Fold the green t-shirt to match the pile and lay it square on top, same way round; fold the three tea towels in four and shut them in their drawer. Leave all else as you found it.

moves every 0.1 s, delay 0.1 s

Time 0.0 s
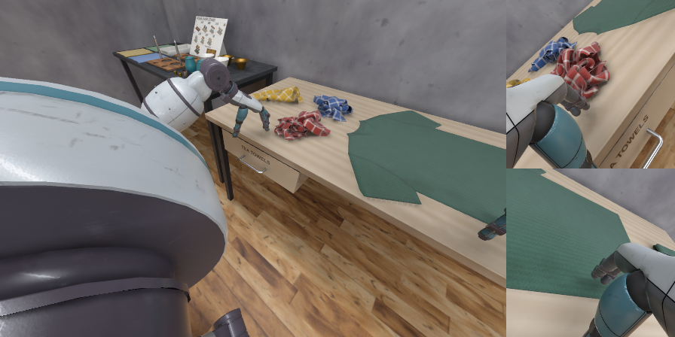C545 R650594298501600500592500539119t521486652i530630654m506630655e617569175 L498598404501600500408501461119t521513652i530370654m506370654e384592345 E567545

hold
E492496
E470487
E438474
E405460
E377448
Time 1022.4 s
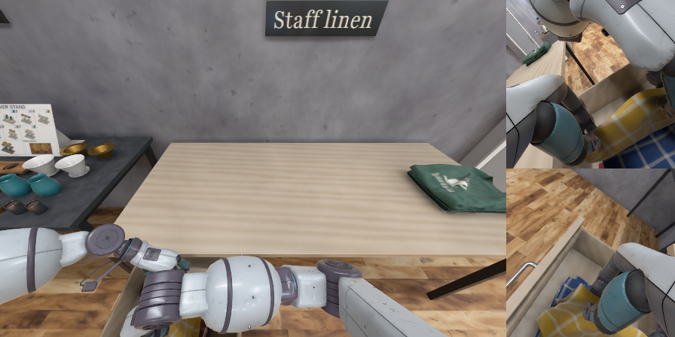C540 R434663268517599500401517500000t521552651i525573654m506570653e558638287 L434664303517599500401517499000t523448651i528429654m507435652e330557239 E500540

R496504500 L495504500500500499500
R496503500 L496503500
R496503500500500499500 L496504500500500499500
R495504500 L496504500
R495504500 L495504500500500499500
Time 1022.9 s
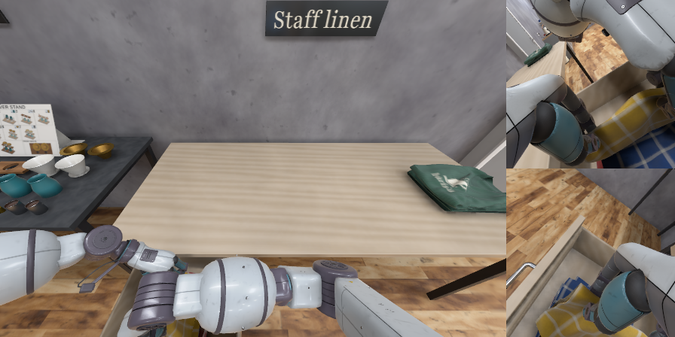C540 R431666268519598500402519500000t521552651i525573654m506570653e555638287 L431666303519598500402519499000t523448651i528429654m507435652e330557239 E500540

R495504500500500499500 L495504500
R496503500 L496504500
R496504500 L496504500500500499500
R496504500 L496504500
R496504500500501499500 L496504500
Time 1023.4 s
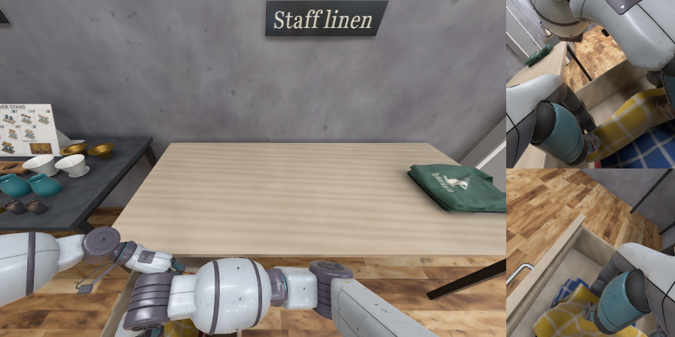C540 R429668268520598500402520499000t522552651i525573654m506570653e553638286 L429668302520598500402520499000t523448651i528429654m507435652e330557238 E500540

R496504500 L496504500500500499500
R495504500500500499500 L495504500
R495504500 L495504500
R496504500 L496504500500500499500
R496504500501500499500 L496504500
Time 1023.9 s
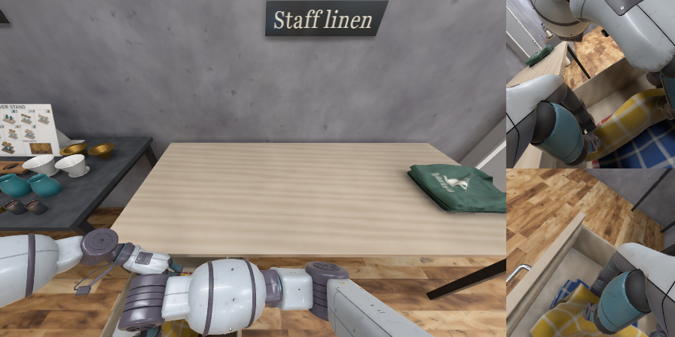C540 R427670268521598499402521500000t522552651i525573654m506570653e550638286 L427670303522598500402522499000t523448651i528429654m507435652e330558238 E500540

R496504500 L496504500
R496504500 L496504500500500499500
R496505500 L496505500
R496504500500500499500 L496505500
R497504499 L496504500
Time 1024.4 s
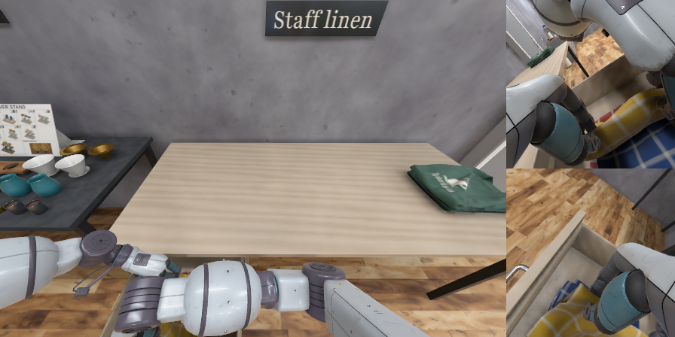C540 R425672268523597500403523500000t522552651i525573654m506570653e548639285 L425672303523597500403523500000t523448651i528429654m507435652e330558238 E500540

R496504499 L496504500500500499500
R496504500 L496505500
R496504500500500499500 L497505500
R497505500 L497505500
R497505500 L496504500
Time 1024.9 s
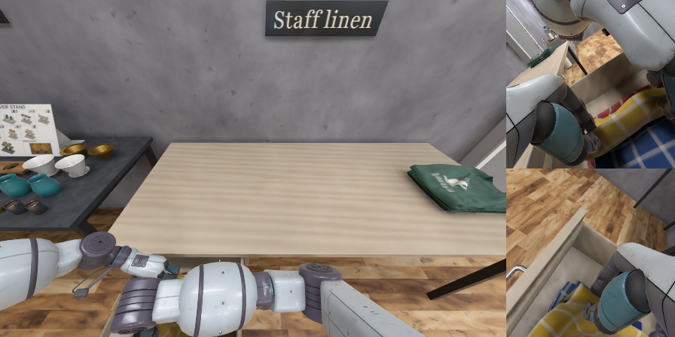C540 R423675268524597500403524500000t522552651i525573654m506570653e545639285 L423675302524597500403524500000t523448651i528429654m507435652e330559238 E500540

R497505500 L496504500500500499500
R496505500500500499500 L496504500
R496505500 L497505500
R496504500 L497505500
R497504499 L497505500500500499500
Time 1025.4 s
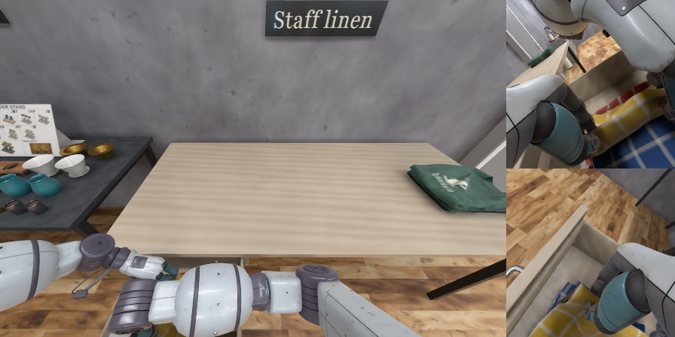C540 R421677268525597500403525500000t522552651i525573654m506570653e544639284 L421677303525597500403525500000t523448651i528429654m507435652e330560238 E500540

R497505500 L497505500
R497505500500500499500 L497505500
R497505500 L497505500
R497505500 L496505500500500499500
R497505500 L496505500
